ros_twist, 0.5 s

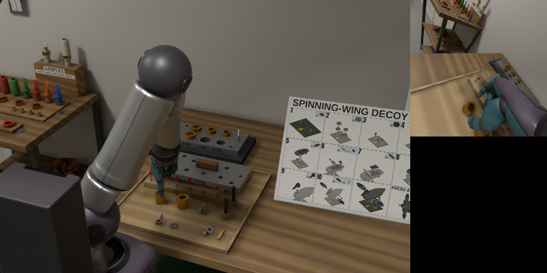R 439 34 67, 1 0 -100, 87 50 1, 31, tips 15 15 125, 15 79 126, 6 44 74, -10 40 66, -22 39 59. Base. Camera -688 -551 943, 81 32 -49, 36 -93 -1

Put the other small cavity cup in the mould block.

twist: {linear: {x: -0.001, y: 0.000, z: -0.041}, angular: {x: -0.01, y: 0.03, z: 0.00}}
gripper: {position: 0.017}
thumb: {thumb_x: 0.000, thumb_y: 0.014, thumb_z: 0.000}
index: {index_x: 0.000, index_y: -0.021, index_z: 0.000}
middle: {middle_x: 0.000, middle_y: 0.000, middle_z: 0.000}
ring: {ring_x: 0.000, ring_y: 0.000, ring_z: 0.000}
little: {little_x: 0.000, little_y: 0.000, little_z: 0.000}
cmd_vel: {linear: {x: 0.000, y: 0.000}, angular: {z: 0.000}}
